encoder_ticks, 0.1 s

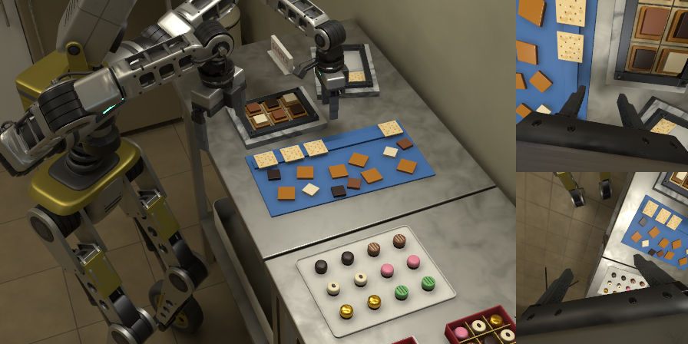R joints 136 4 -105 70 136 -97 63, 403 22 315, 0 0 -100, 0 100 0, 110. L joints -25 104 18 99 103 -77 62, 392 453 72, 5 -4 -100, -75 66 -7, 58. Torso joints 400. Base. Camera 1203 -876 1329, -45 57 -69, 81 59 -4
3593,2095,858,2847,3597,944,2765,110,1758,3229,2255,3180,3218,1174,2755,58,400,0,0,2048

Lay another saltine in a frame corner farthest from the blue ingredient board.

3593,2095,858,2847,3597,944,2765,110,1675,3336,2292,3225,3271,1241,2874,58,400,0,0,2048
